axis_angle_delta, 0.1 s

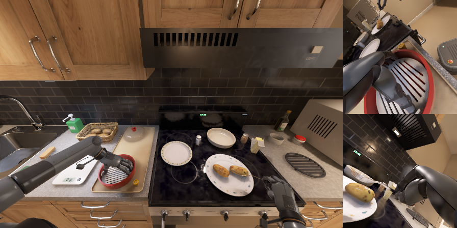R 599 -244 96, 81 10 -58, 58 4 82, 0, tips 17 41 123, 24 55 124, 6 53 124, -13 51 121. L 365 484 30, -1 2 -100, -43 90 3, 96, tips 18 18 120, 31 -122 113, 6 -123 114, -19 -113 116. Base. Camera 133 38 642, 79 36 -50, 41 -91 0

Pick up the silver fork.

right position: 0.0 0.0 0.0; thumb: 0.6 3.5 -1.9; index: -0.2 -2.4 -1.3; middle: 0.0 -1.2 -0.7; ring: 0.0 -0.5 -0.2
left position: 0.0 0.0 0.1; thumb: 0.8 3.5 -2.6; index: 0.0 0.0 0.0; middle: 0.0 0.0 -0.1; ring: -0.4 -3.5 -2.7
base: 0.0 0.0 0.0
